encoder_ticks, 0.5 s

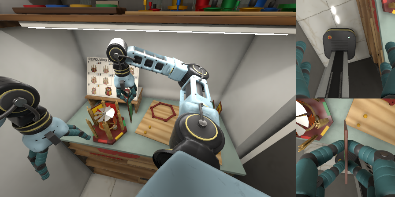R joints 93 82 -70 117 -84 112 3, 383 -378 1135, 1 -9 -100, -85 -52 4, 0, tips 19 -6 130, 19 7 130, -19 7 131, -19 -6 131. L joints 100 2 -82 84 -81 99 -6, 403 -80 1114, 0 0 -100, 0 -100 0, 112, tips 19 66 131, 19 -66 131, -19 -66 131, -19 66 131. Torso joints 749. Base. Head -60 39. Camera 97 -76 1459, 39 -67 -63, -86 -50 0
3100,2984,1249,3381,1090,3322,2086,0,19,-6,130,19,7,130,-19,7,131,-19,-6,131,3180,2069,1110,3008,1123,3171,1977,112,19,66,131,19,-66,131,-19,-66,131,-19,66,131,749,0,0,2048,1368,2494

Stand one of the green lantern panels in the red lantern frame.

3109,2889,1258,3338,1089,3339,2117,0,19,16,115,19,-28,103,-19,-31,102,-19,31,103,3180,2068,1110,3008,1124,3171,1979,112,19,66,131,19,-66,131,-19,-66,131,-19,66,131,749,0,0,2048,1369,2495
